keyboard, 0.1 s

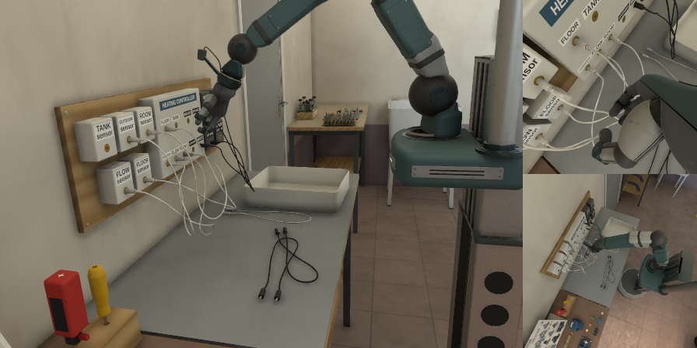R -179 189 1084, -57 63 -53, -2 64 77, 12, tips 17 28 106, 17 66 108, 7 44 73. Base. Camera 566, -2 28 96, 100 5 0

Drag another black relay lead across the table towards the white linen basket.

> d7 f9 s2 i3 q6 l1 x1
